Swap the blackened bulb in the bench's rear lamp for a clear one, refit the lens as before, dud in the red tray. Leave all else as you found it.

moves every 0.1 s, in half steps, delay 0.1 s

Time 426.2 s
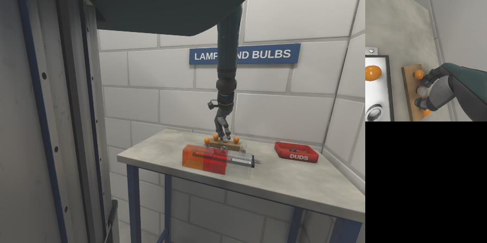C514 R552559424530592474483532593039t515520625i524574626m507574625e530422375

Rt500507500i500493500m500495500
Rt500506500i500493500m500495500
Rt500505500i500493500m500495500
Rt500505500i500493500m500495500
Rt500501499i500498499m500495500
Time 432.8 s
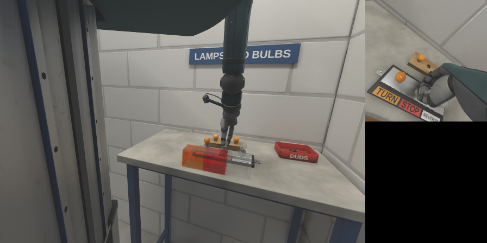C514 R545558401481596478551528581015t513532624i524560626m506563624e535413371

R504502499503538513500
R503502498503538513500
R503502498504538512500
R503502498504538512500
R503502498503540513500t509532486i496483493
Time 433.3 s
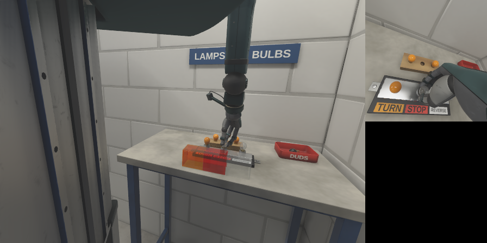C514 R545558401465593490571533562015t512532624i525560626m506563624e537413371

R503502498503540513500
R503502498503538513500
R502502496503536510500
R502500496503536510500t513531487
R502496496502528509500
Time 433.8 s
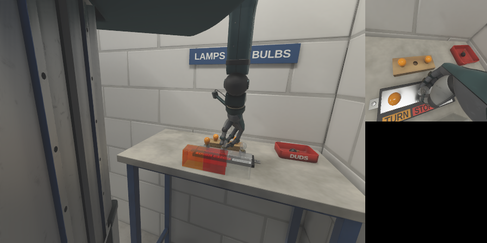C514 R545558401455589505584540538014t509533624i524559626m506564624e538413370

R503490498501520507500
Rt516531486m499485494
hold
hold
Rt509516495i498491497m500492497
R505490496500504500500t500499500i500499500m500499500
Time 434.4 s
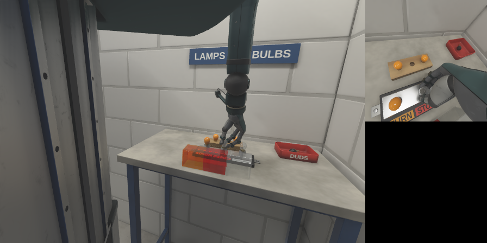C514 R545557401453588511586543529014t508533623i524559626m506565624e538413370

R513474494500506500500t500498500i500502500m500502500
R523456490500506500500t500496500i500504500m500504500
R525444480500500497500t502490500i499512499m500510500
R517446473501490494500t504479500i499523499m500521500
R499464473500478490500t505475500i499527499m500525500
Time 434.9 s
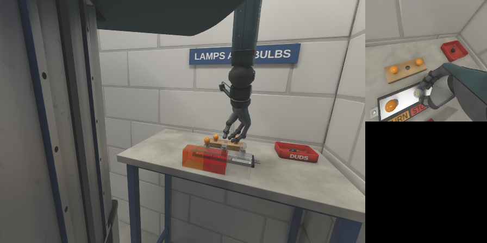C514 R549550399454588512587542527025t509527624i525565626m506570625e540406367

R483484475500470487500i500519500m500515500
R473496476502466486500t503490500i500509500
R473496476502464486500
R473496476500464484500
R473496476500464484500
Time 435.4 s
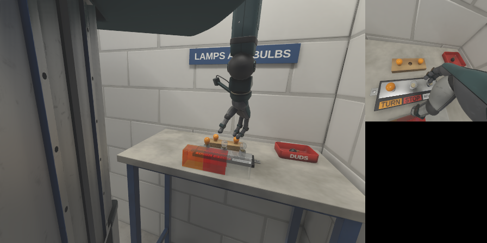C514 R545545392462593502581532550074t515502624i524591625m506592625e539400365

R471498477500466484500
R471498477500466484500
R473498476500466484500
R473498476500466484500
R473498476500466484500
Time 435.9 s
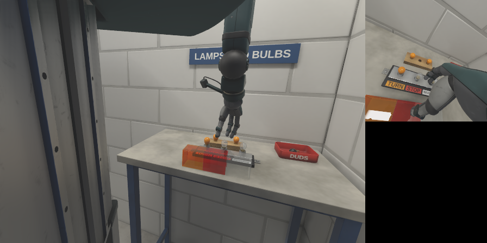C514 R539544385477597493564521574075t515502624i524591625m506592625e536399366

R473498476502466483500
R473498478502468483500
R475498479500470484500
R481498482500476487500
R486498488501484492500
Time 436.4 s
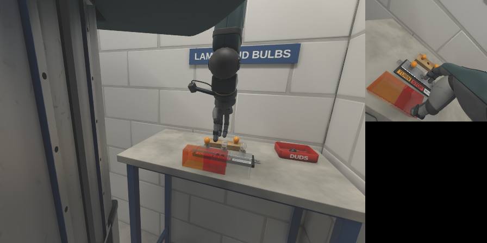C514 R533543378495599489542512590075t515502624i524591625m506592625e533401369

R492500493499492496500
R497500500
hold
R500500500500500500500
R499504498
